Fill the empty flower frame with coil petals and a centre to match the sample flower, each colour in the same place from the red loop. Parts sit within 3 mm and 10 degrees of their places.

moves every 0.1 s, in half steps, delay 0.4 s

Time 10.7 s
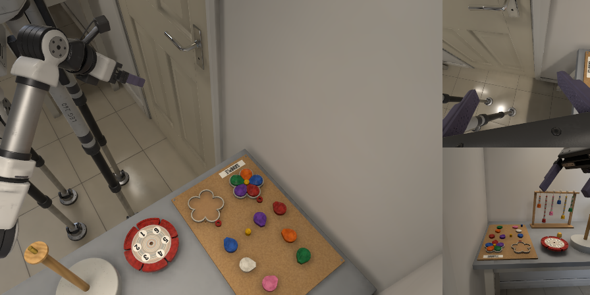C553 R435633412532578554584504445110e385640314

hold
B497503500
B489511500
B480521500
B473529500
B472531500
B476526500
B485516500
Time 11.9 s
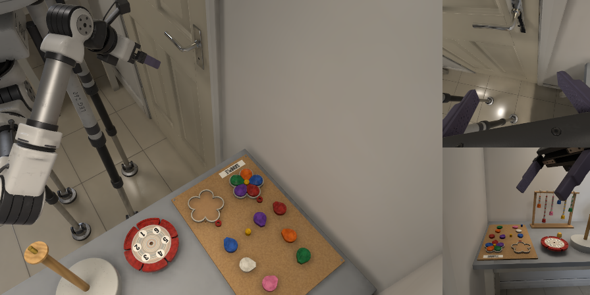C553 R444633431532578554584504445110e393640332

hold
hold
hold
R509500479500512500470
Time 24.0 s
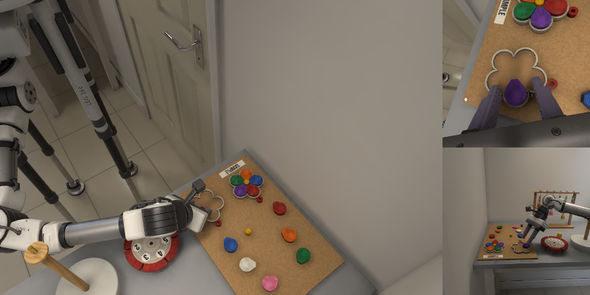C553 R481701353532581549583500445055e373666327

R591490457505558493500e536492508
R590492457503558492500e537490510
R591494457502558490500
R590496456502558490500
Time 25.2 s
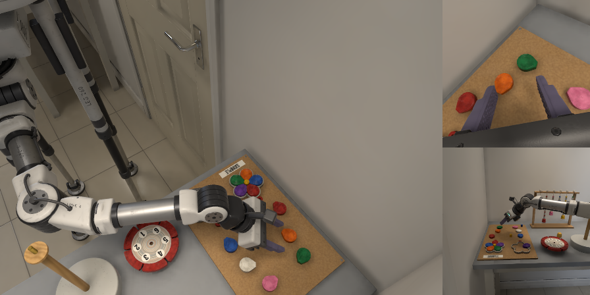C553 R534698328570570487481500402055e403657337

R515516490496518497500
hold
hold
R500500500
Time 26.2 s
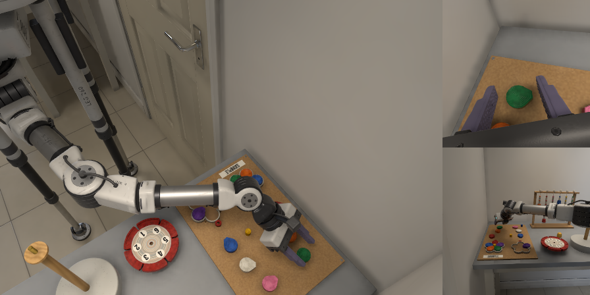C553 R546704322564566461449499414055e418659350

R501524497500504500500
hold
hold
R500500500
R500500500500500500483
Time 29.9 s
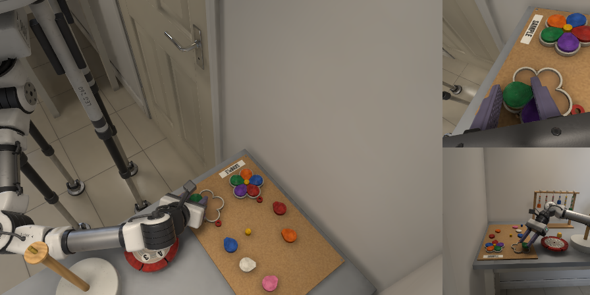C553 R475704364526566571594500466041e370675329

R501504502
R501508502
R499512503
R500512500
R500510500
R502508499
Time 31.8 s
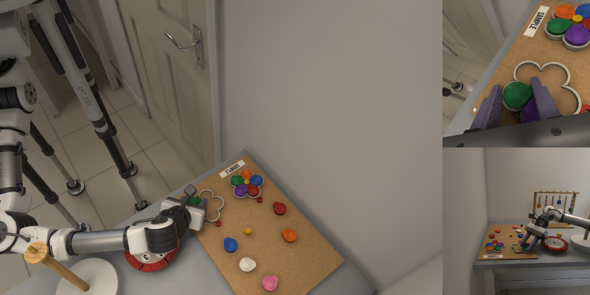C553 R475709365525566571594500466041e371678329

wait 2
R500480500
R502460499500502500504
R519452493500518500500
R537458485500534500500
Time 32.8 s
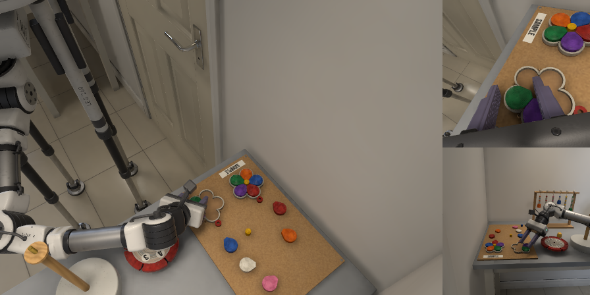C553 R478702364530566569591500459050e370674328

R575490467499564498500e513470495
R575492466500564500500e522460495
R573496467500564500500e532450497
R573496467500566500500e547452503
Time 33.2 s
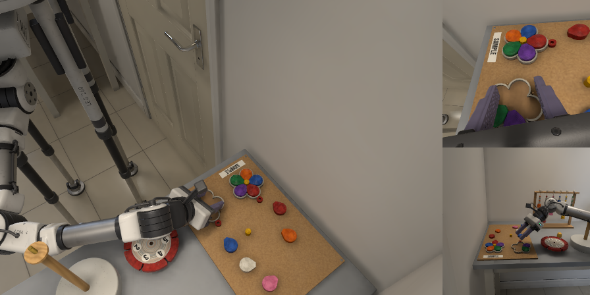C553 R491697358555566551568501426050e369669327

R573498467499566498500e559462510
R575500466499566498500e570478518
R575506466497564499500
R573508467498566501500
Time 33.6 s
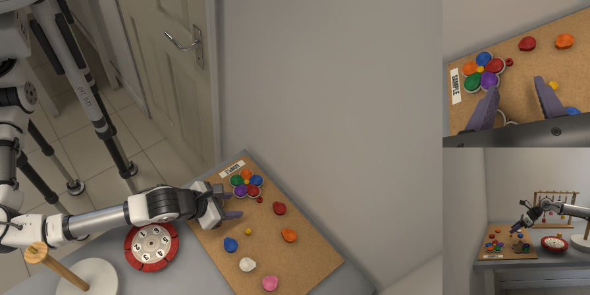C553 R506696351571567523530501405050e376661326

R573512467500566500500
R571518467500566500500
R565524468498566501500
R558528472498564501500
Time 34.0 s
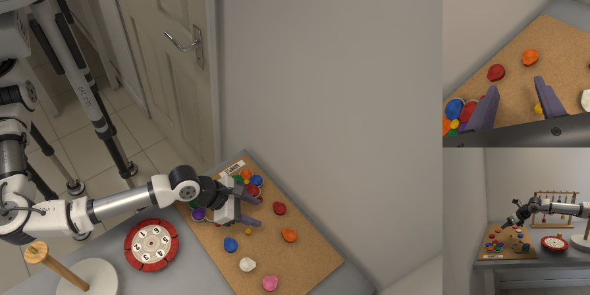C553 R521696344574567489485500401050e392658331

R541530479498552501500
R525528487498538501500
R510518493498520501500
hold
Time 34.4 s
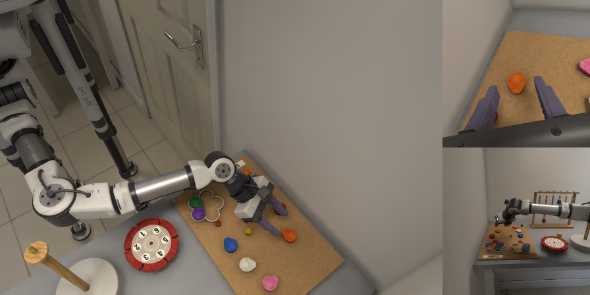C553 R535700338561567458444500417050e413659345

hold
hold
hold
R502514499
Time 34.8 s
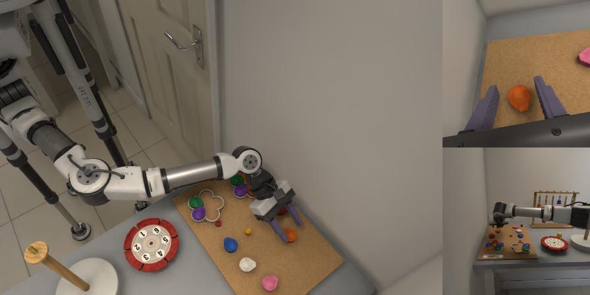C553 R539704335550567445427500432050e421660352

R502526499
R503530501
R501522502
R500512500
hold
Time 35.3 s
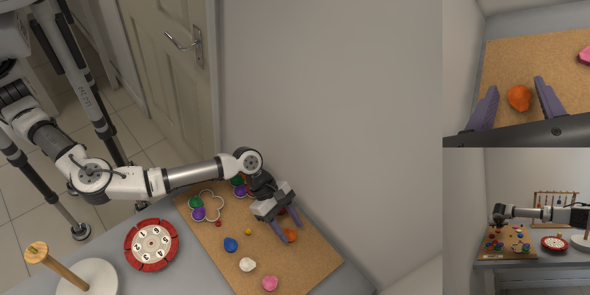C553 R539707335550567445427499432050e421662353

hold
R500500500500502500483
hold
hold
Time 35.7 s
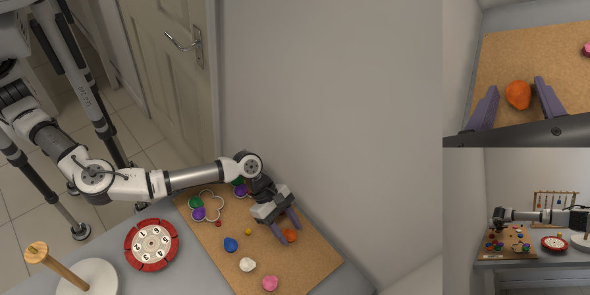C553 R540710335550567445427499432050e421663353

hold
hold
hold
R500500500500500500495
hold
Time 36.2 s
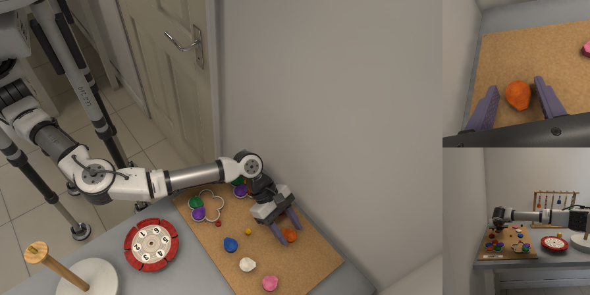C553 R540710335550567445426499433046e421663354

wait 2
R500480500
R496460502500496500500
R487452509500482500500
R473458517500466500500
R460468523500452500500
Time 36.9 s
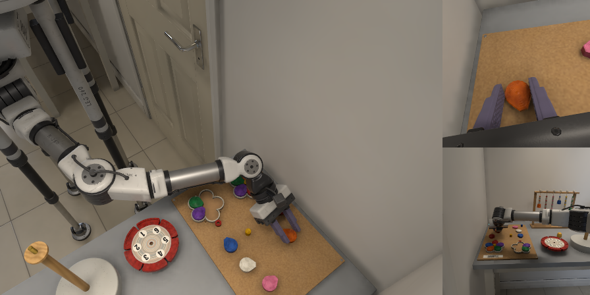C553 R540709335550567445426499432035e421662354

R450474530500444500500
R444482536500438500500e405494435
R442486537503436501500e408492444
R442490537503436501500e415490454
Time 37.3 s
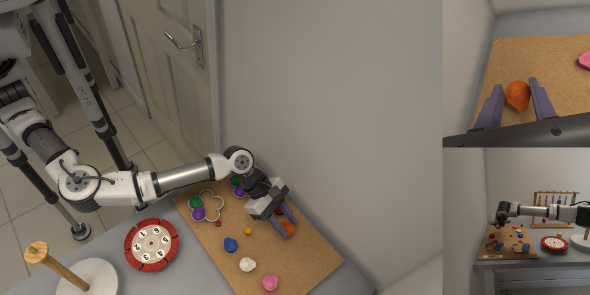C553 R535700338560566456441499419035e412659344

R444494536500438500500
R442496537500438500500
R442496537500438500500
R442496537503436501500
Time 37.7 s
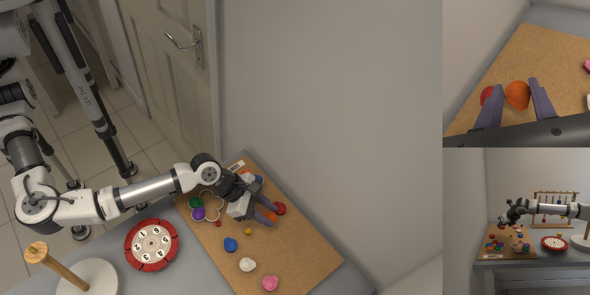C553 R524697346573567485480500402035e393658332

R442498535503436501500e458536493
R442500535500436500500
R440504536500436500500
R441506538500438500500
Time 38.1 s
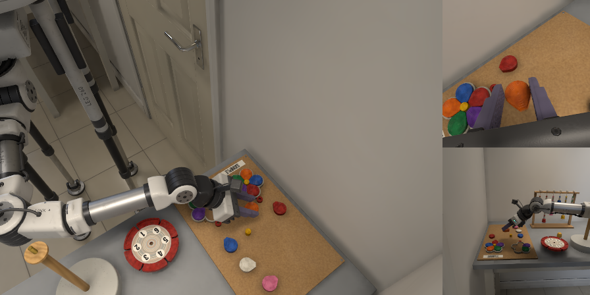C553 R512696353572567516523500403035e380658327

R440510536503438501500
R440514536503436501500
R440518536501436502500
R443524534500436500500
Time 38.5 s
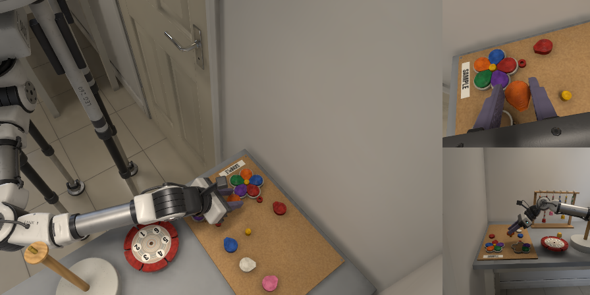C553 R500696360559567545562500421035e376666327

R450528529500438500500
R462530522501450502500
R476526515501464502500
R488518506
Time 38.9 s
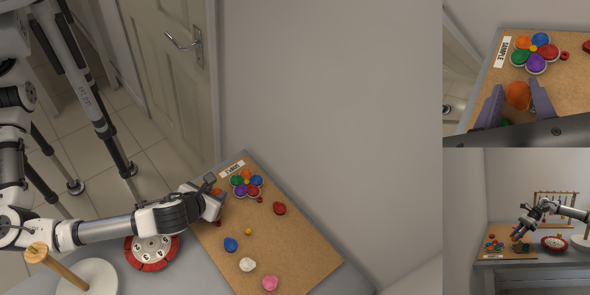C553 R488699367534567566589500454035e378671329

R495506503500492500500
hold
hold
hold
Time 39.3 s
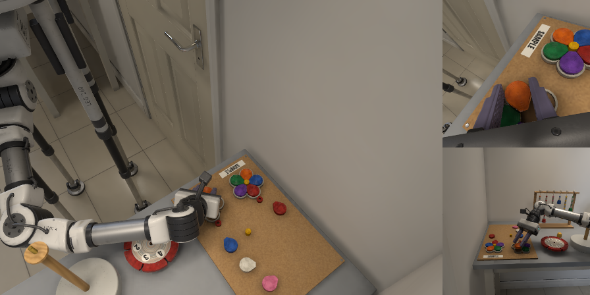C553 R482704370515566574598500479035e383673331

R500502500
R501506502
R501510502
R501512502
R500512500
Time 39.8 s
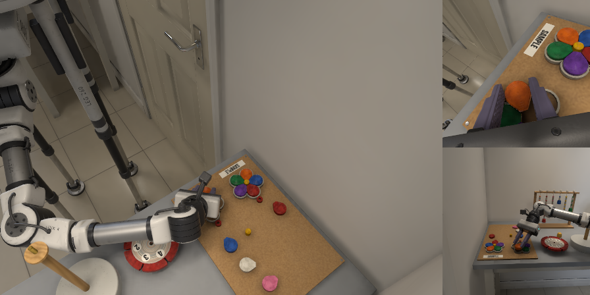C553 R482704370515566573598500480035e383673331

R500510500
R499506498
R500506500
R500506500
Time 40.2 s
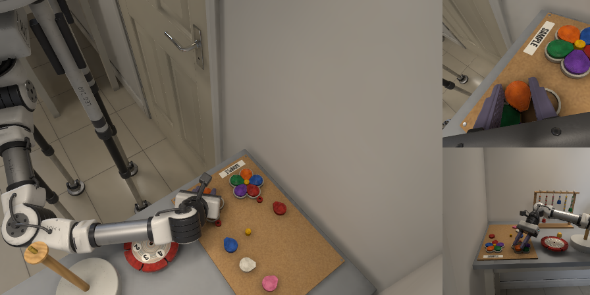C553 R482707370515566574598500480035e383674331

R500508500
R500508500
R500506500
hold
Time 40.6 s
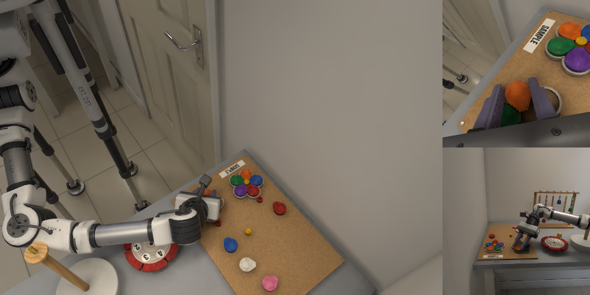C553 R482708370515566574598500480035e383674332

hold
R500502500500500500510
R500502500500500500505
hold
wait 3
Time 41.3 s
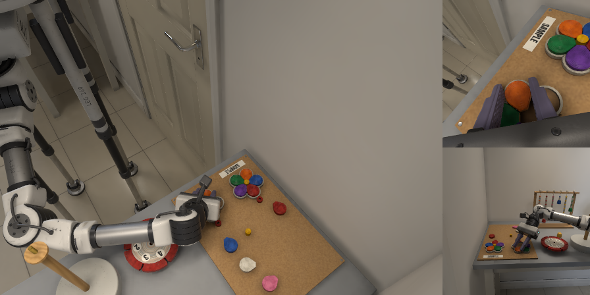C553 R482709370515566574598500480035e383675332

hold
hold
hold
hold
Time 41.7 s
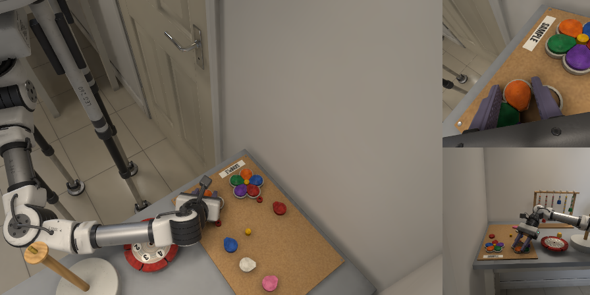C553 R482709370515566574598500480040e383675332

R500480500
R504462500500502500515
R527454495500512500500
R554460490500524500500
R584468483500532500500
R602476479500538500500
R611484476500542500500
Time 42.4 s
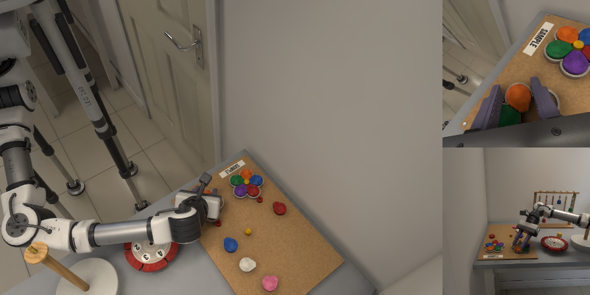C553 R484703370517566573597500477045e384672331

R613490475500542500500
R613500475499542498500
R611510476499542498500
R602522476499544498500
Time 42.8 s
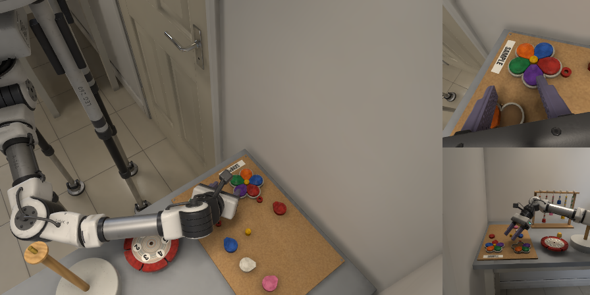C553 R503698366534566567589501454055e393667334

R593526479498542501500
R570528484498534501500
R546526489499524498500
R523520492499514498500
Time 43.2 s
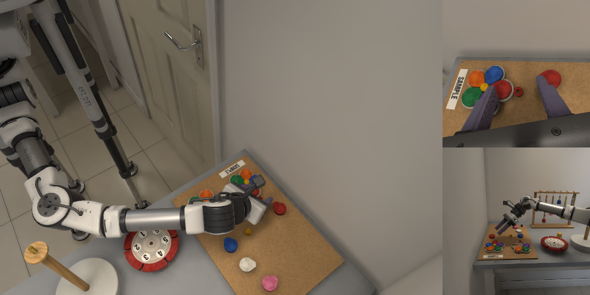C553 R525699361551566554572501431055e405665340

hold
hold
hold
hold
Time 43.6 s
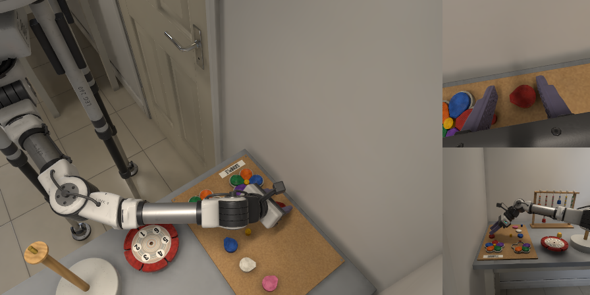C553 R535704359560567544559501419055e410665344

R500514500500498500500
R500526500500496500500
R500530500500494500500
R500522500
hold
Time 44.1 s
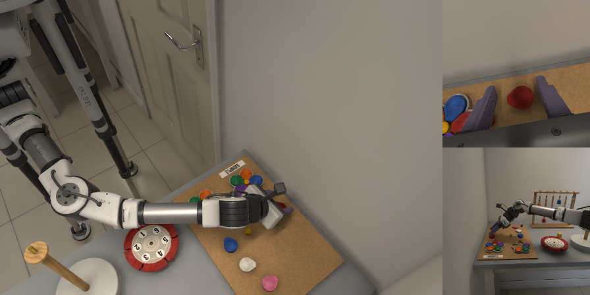C553 R536704359560567543558500419055e410665344

R499506503
hold
R500500500500500500483
hold
